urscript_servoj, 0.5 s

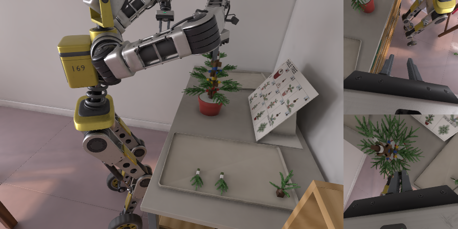R joints 115 34 -95 93 109 -87 -138, 473 -104 1109, 14 15 -98, 30 -95 -10, 8. L joints 126 8 116 67 -134 -111 5, 396 431 1110, -20 -46 -87, -92 40 1, 36. Torso joints 403. Base. Camera 58 -858 1376, 24 79 -56, 96 -29 1
servoj([2.0078, 0.5899, -1.6531, 1.6194, 1.8984, -1.5104, -2.4013]) # right
rq_move(236) # right
servoj([2.2050, 0.1349, 2.0276, 1.1635, -2.3320, -1.9313, 0.0893]) # left
rq_move(171) # left
set_torso([0.403])
set_base([0.000, 0.000, 0.0000])

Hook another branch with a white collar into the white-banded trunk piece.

servoj([1.9724, 0.3629, -1.6307, 1.3583, 1.8719, -1.5567, -2.8217]) # right
rq_move(255) # right
servoj([2.2067, 0.1343, 2.0270, 1.1625, -2.3326, -1.9341, 0.0904]) # left
set_torso([0.401])
set_base([0.000, 0.000, 0.0004])
